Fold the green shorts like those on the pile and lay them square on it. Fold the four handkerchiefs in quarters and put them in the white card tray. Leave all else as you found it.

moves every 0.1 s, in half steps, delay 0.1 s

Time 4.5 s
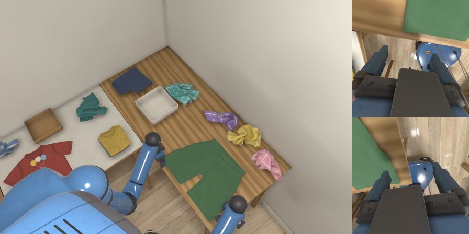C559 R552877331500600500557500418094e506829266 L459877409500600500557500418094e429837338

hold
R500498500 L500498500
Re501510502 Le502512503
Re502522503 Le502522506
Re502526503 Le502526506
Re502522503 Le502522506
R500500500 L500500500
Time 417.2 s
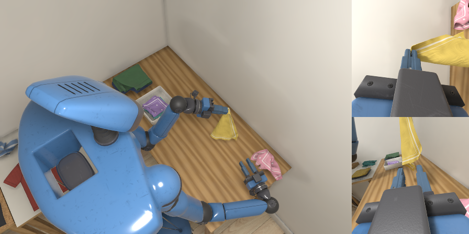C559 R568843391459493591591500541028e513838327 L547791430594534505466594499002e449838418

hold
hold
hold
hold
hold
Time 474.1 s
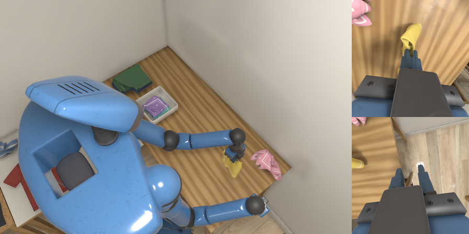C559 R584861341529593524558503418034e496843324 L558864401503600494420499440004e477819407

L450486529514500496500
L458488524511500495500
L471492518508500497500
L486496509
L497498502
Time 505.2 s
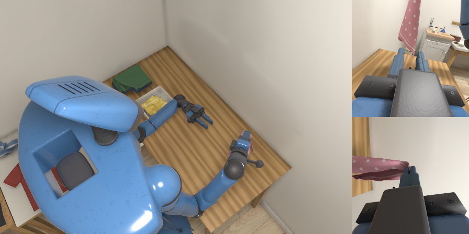C559 R566792402537534586513406532002e506840335 L530843441568493427427500432029e433841428

hold
hold
hold
hold
hold
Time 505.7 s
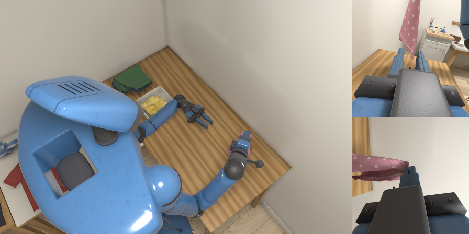C559 R566792402537534586513406532002e506840335 L530843441568493427427500432029e433841428

hold
hold
hold
hold
hold
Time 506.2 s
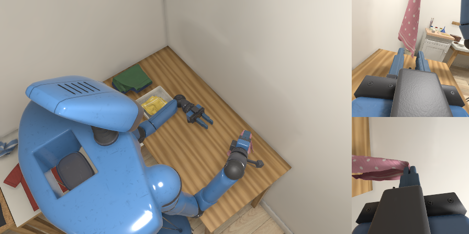C559 R566792402537534586513406532002e506840335 L530843441568493427427500432029e433841428

hold
hold
hold
hold
hold
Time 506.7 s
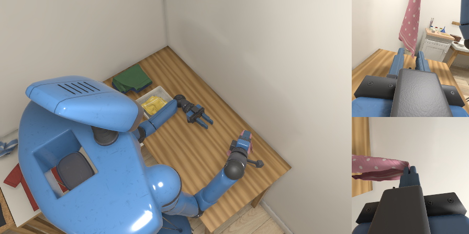C559 R566792402537534586513406532002e506840335 L530843441568493427427500432029e433841428

hold
hold
hold
hold
R500498500506504513500
R500498500514510529500
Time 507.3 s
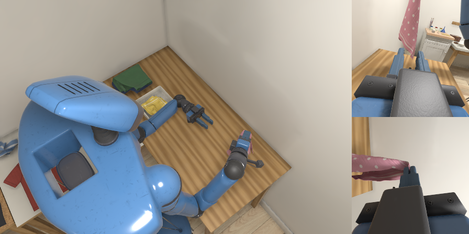C559 R566792402537534586513406532002e506840335 L530843441568493427427500432029e433841428

R500500500521518544500
R500500500525524558500
R499500498531528571500
R499500498535532582500
R500498500536534586500
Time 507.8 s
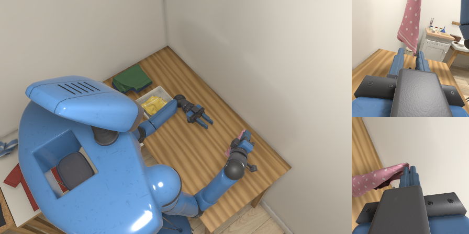C559 R566792402537534586566425501002e505840335 L530843441568493427427500432029e433841428

R500498500538534585500
R500500500538534585500
R500500500538532585500
R500498500538532585500
R499500498536534586500
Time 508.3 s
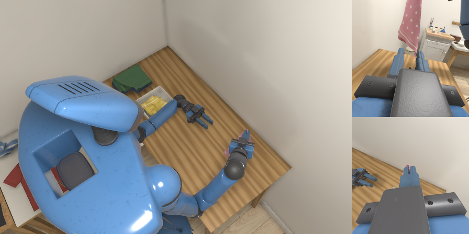C559 R566792402537534586593494463002e506840335 L530843441568493427427500432029e433841428

R500500500536534586500
R500498500538534585500
R500498500538534585500
R500500500538532585500
R500500500532530577500
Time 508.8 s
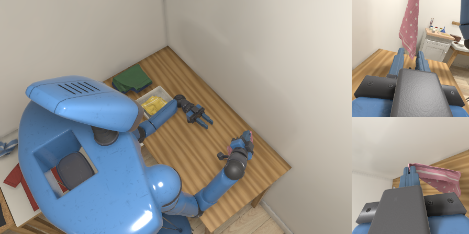C559 R566792402537534586548573451002e506840335 L530843441568493427427500432029e433841428

R499500498527526566500
R497498499522520550500
R500500500515514535500
R500500500509506518500
R500498500503502505500
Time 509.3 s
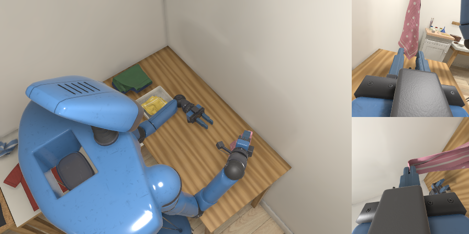C559 R566792402537534586489594467002e506840335 L530843441568493427427500432029e433841428

hold
hold
hold
hold
hold
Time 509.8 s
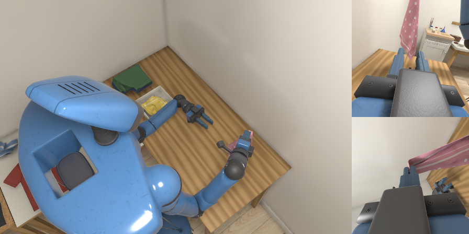C559 R566792402537534586487594469002e506840335 L530843441568493427427500432029e433841428

hold
hold
hold
hold
hold
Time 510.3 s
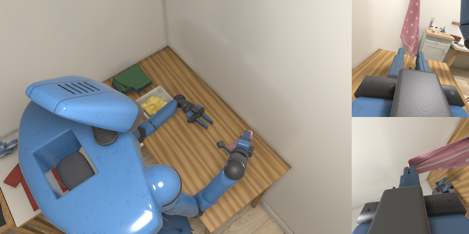C559 R566792402537534586487594469002e506840335 L530843441568493427427500432029e433841428

hold
hold
hold
hold
hold
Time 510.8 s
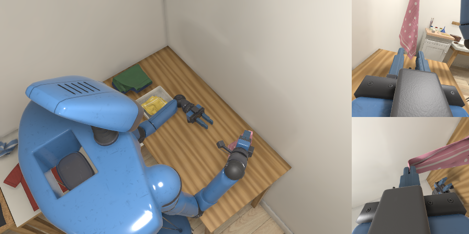C559 R566792402537534586487594469002e506840335 L530843441568493427427500432029e433841428

hold
hold
hold
hold
hold
hold
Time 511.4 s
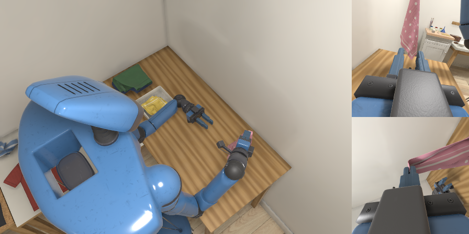C559 R566792402537534586487594469002e506840335 L530843441568493427427500432029e433841428

hold
hold
hold
hold
hold
hold
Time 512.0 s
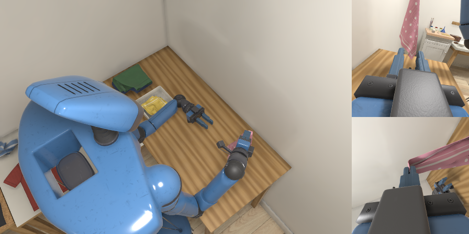C559 R566792402537534586487594469002e506840335 L530843441568493427427500432029e433841428

hold
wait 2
R505504504493498497500
R513510509484496494500
R521516515477494491500
R527520521471492488500
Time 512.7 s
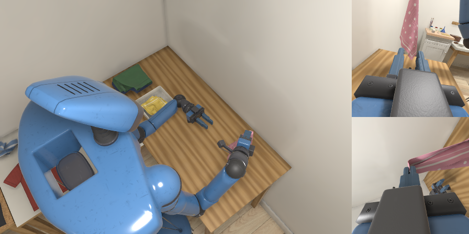C559 R568793403537538585490592463002e508839336 L530842441568493427427500432029e433841428

R530522521468492487500
R529520520467492485500
R525518517469492484500
R519516514470490483500
R514512510472488482500
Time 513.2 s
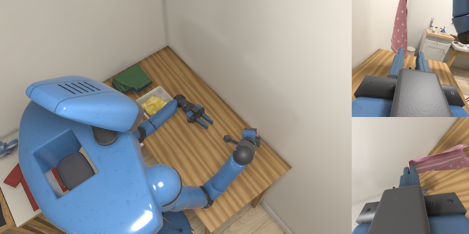C559 R575799408537557574505578438002e517833345 L531843441568493427427500432029e433841428

R510508508474486481500
R509508506475486480500
R509508506475486480500
R509508506475484480500
R509508506474484478500
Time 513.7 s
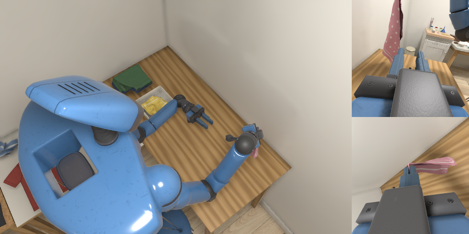C559 R579802411539567563527557422002e520830350 L530843441568493427427500432029e433841428

R509508506474486478500
R509508506475486480500
R510508505475486480500
R509506506475484480500
R507504503475482480500
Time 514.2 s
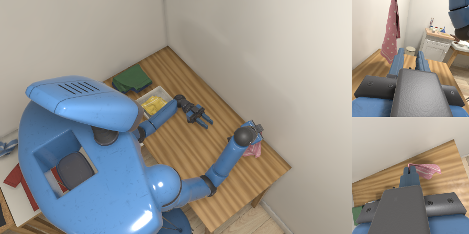C559 R581804412545573552548529417002e520828355 L530843441568493427427500432029e433841428

R504502502477480482500
R501500502478480483500
R501500502479478482500
R501502502479476482500
R500502500479476485500
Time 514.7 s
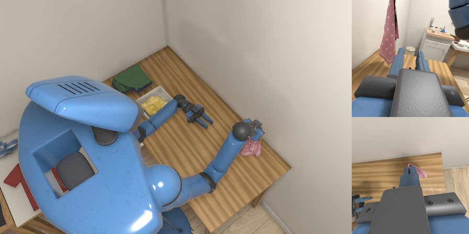C559 R583805413549575544566501425002e520827358 L530843441568493427427500432029e433841428

R502500499479478485500
R503498501479478482500
R501498502479476482500
R500500500479476482500
R500500500479478482500
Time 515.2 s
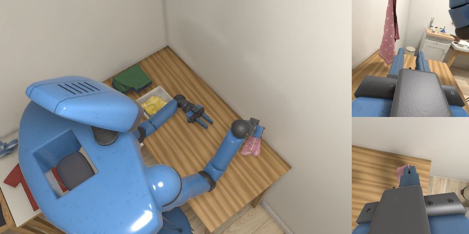C559 R583805414551576540580476445002e519826360 L530843441568493427427500432029e433841428

R501500502480478484500
R502500499480476484500
R501498497481472486500
R499498498484472486500
R501498497484472486500
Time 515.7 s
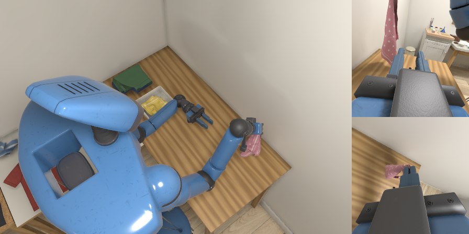C559 R583805414554575538584454471002e518827360 L530843441568493427427500432029e433841428

R500498496484470486500
R498498497484470486500
R499500498484472486500
R499500498484472486500
R499498498485472488500
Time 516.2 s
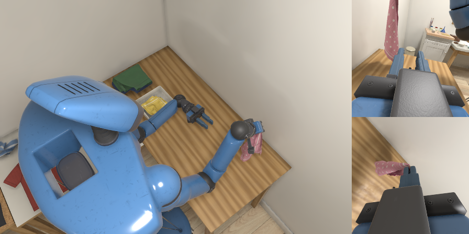C559 R583805413552574542581441503002e519827358 L530843441568493427427500432029e433841428

R500498496485472488500
R500498496484470486500
R498498497486470485500
R493494493492470484500
R487488487498470482500
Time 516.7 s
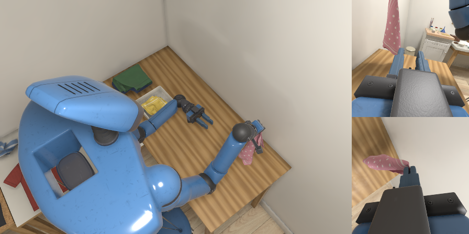C559 R583805412550574546567434534002e519828357 L530843441568493427427500432029e433841428

R483484485501470483500
R483486485502470485500
R483486485502468485500
R481486486503468482500
R481486486503470482500
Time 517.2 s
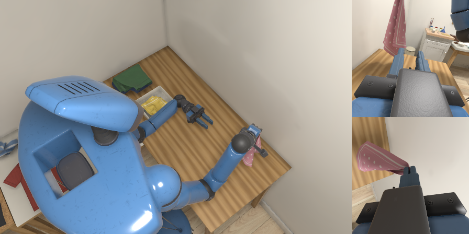C559 R579801408545566560543425550002e518831350 L530842441568493427427500432029e433841428

R483486485502470485500
R487488487501474487500
R489490490502482492500
R495494496501492494500
R499498498
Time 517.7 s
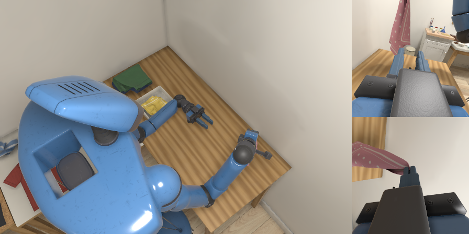C559 R575798405537559572518420557002e518833344 L530842441568493427427500432029e433841428

R498500501
hold
hold
hold
hold
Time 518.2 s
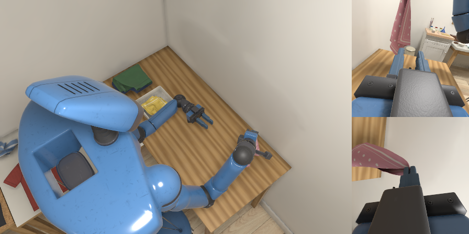C559 R575798405538558572517419557002e518833344 L530843441568493427427500432029e433841428

hold
hold
hold
hold
hold
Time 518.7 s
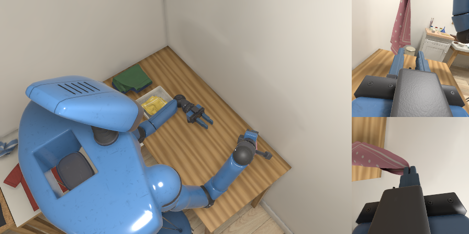C559 R575798405538559572517419557002e518833344 L530843441568493427427500432029e433841428

hold
hold
hold
hold
hold
